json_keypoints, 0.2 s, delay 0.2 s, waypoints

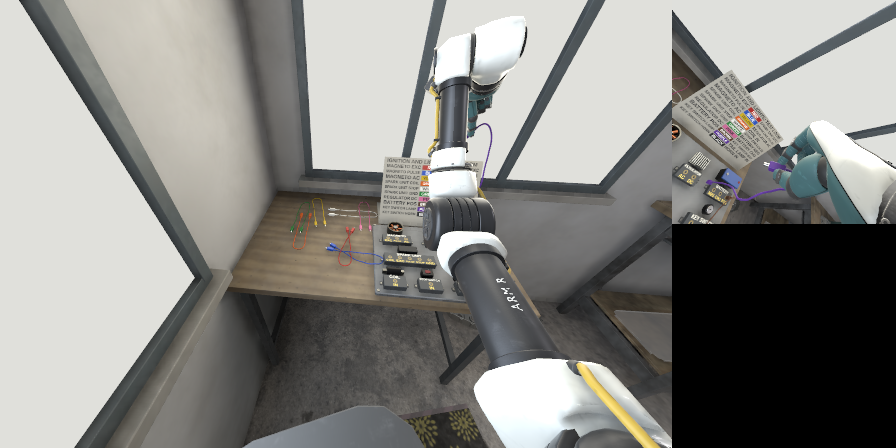R 577 -505 485, -3 -41 -91, 93 -35 12, 0, tips 15 38 124, 16 58 125, 7 45 62, -10 43 56, -22 42 51. Base. Camera 79 -11 665, 74 -20 -64, -25 -97 1
{"arm": {"points": [581.0, -455.2, 594.4, 567.6, -501.4, 484.0, 586.2, -508.3, 486.4], "thumb": [15.0, 38.0, 123.8], "index": [15.8, 57.9, 125.2], "middle": [6.6, 44.8, 62.5], "ring": [-10.0, 43.2, 55.9], "little": [-21.8, 41.8, 50.8]}, "base": [0.0, 0.0, 0.000]}

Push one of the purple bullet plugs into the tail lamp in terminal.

{"arm": {"points": [608.3, -453.4, 567.9, 571.2, -521.5, 475.7, 589.5, -530.4, 477.2], "thumb": [19.5, 68.5, 108.2], "index": [22.3, 26.4, 107.7], "middle": [6.6, 44.3, 63.4], "ring": [-10.2, 42.6, 55.7], "little": [-21.0, 40.8, 51.4]}, "base": [0.1, 0.2, 0.000]}
